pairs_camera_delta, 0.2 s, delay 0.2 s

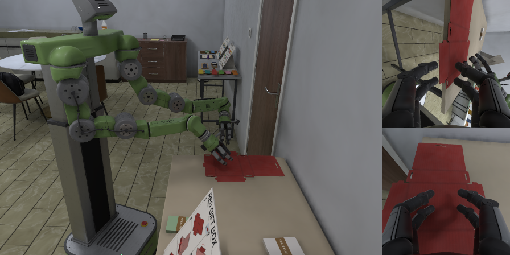R 176 149 1386, 69 67 27, 1 35 -94, 44, tips 18 -30 147, 18 30 147, -18 30 147, -18 -33 147. L 193 71 1572, 0 85 -52, 2 -52 -85, 32, tips 18 24 147, 18 -24 146, -18 -24 146, -18 24 146. Base. Camera 773, 1 -91 -42

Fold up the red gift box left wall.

R: position x=-12 y=+33 z=-83 rotation rx=-6.8 ry=+0.7 rz=+1.2 grip=+1 thumb thumb_x=+0 thumb_y=+0 thumb_z=+0 index index_x=+0 index_y=+0 index_z=+0 middle middle_x=+0 middle_y=+0 middle_z=+0 ring ring_x=+0 ring_y=+3 ring_z=+0 | L: position x=-1 y=+4 z=+0 grip=+1 thumb thumb_x=+0 thumb_y=+0 thumb_z=-1 index index_x=+0 index_y=-1 index_z=+0 middle middle_x=+0 middle_y=-1 middle_z=+0 ring ring_x=+0 ring_y=+0 ring_z=+0 | base forward=+0 left=+0 turn_left=+0.0
